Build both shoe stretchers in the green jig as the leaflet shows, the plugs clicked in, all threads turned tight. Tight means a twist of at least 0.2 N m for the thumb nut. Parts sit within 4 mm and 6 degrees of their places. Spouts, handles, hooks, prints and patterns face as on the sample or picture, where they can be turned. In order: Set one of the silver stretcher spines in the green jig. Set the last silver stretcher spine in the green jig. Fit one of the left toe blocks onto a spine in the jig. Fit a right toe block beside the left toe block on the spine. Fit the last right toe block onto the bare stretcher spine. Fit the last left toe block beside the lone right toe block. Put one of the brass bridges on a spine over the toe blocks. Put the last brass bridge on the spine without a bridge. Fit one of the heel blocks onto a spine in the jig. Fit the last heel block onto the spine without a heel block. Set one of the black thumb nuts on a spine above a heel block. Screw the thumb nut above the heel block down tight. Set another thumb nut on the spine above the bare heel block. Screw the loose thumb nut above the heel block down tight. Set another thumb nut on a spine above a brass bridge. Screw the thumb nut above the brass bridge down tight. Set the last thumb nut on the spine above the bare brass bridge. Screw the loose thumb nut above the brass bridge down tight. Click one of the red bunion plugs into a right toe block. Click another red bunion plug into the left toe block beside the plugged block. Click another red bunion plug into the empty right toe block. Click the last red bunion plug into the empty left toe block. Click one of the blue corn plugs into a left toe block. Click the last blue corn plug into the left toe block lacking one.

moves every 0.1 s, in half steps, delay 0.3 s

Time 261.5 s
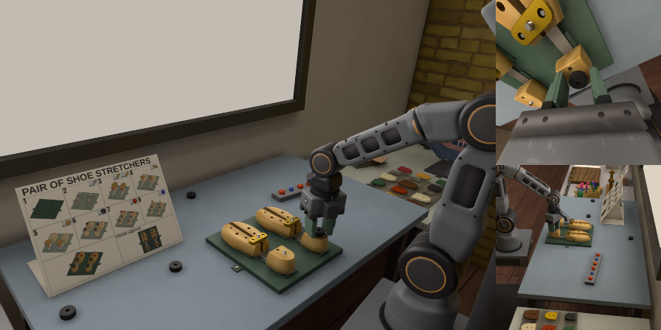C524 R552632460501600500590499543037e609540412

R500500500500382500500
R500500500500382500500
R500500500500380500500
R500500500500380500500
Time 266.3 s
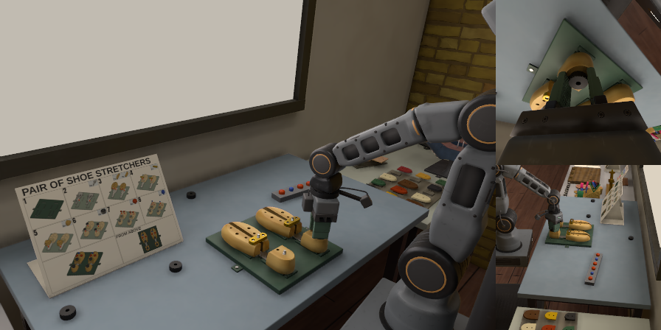C524 R552632460501600500492500400029e608540412

hold
hold
R500500500500504500510
hold
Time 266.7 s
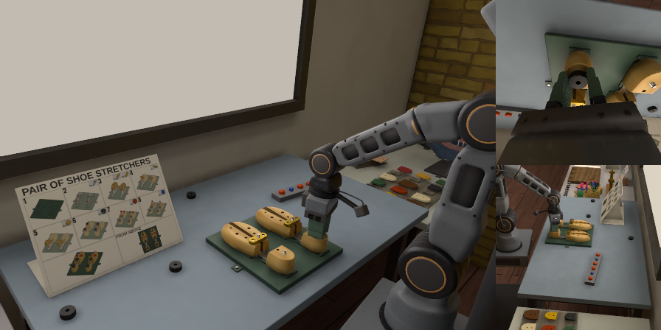C524 R552632460501600500451500413028e608540412

hold
hold
hold
hold
R502490500
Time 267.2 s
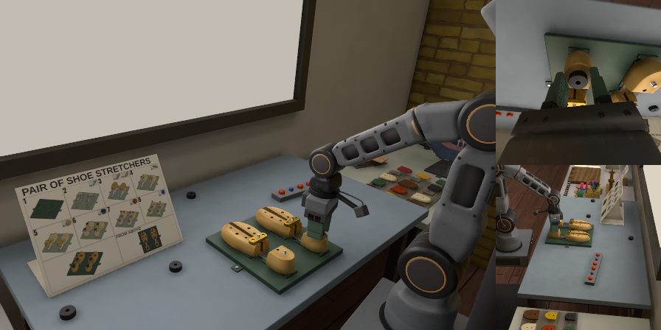C524 R552632460501600500450500414038e608540412

R500476500500500500511
R496462500500496500500
R488456498500488500500
R468468491500464500500
R442486486500438500500
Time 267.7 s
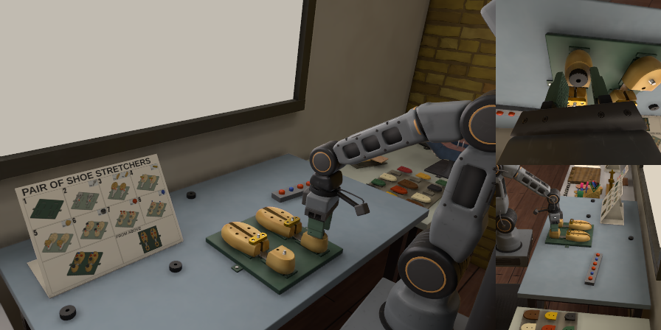C524 R552630460501600500449500414038e609540411

R416500482500412498500
R401502477500396500500
R393500473500390500500
R389500473500390500500
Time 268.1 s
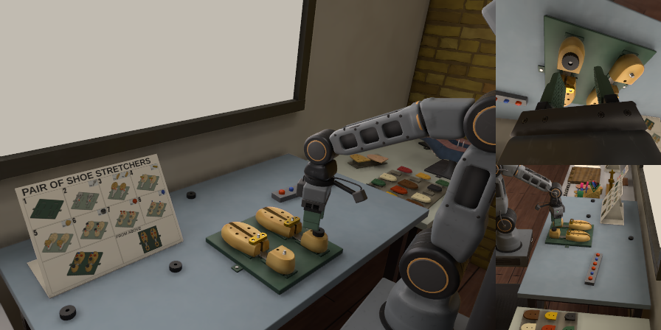C524 R546624458501600500471500404049e609540412

R389500475498392500500
R391502475498394500500
R389502475498394502500
R389502473500398502500
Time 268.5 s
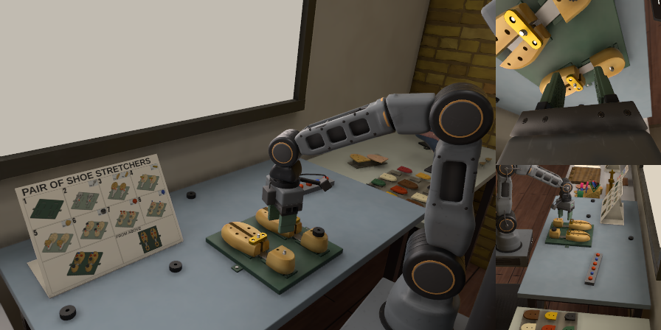C524 R524624453501600501545500411049e595540420

R391500475500402502500
R389500473500400502500
R387504475500400500500
R391512475500406500500
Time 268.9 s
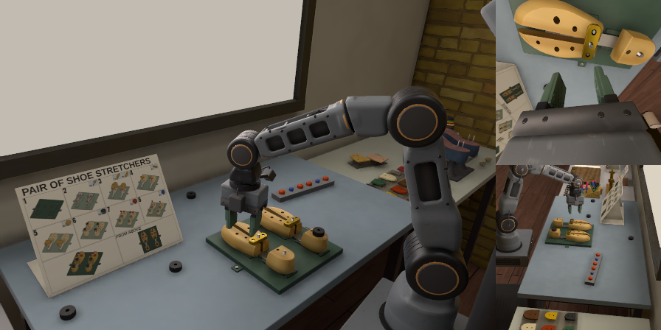C524 R502624448501600501594499465049e578544424

R403532477498416500500
R418552482498428502500
R444564489500452502500
R468564495500474502500
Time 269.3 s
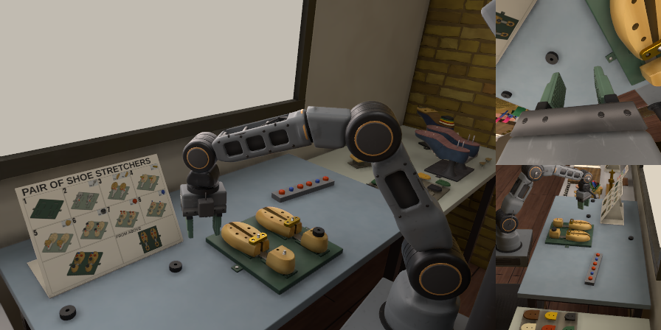C524 R479625442501600501594498533049e559554425

R488546498500490502500
R496524500
R500508500500500500500
R500504502
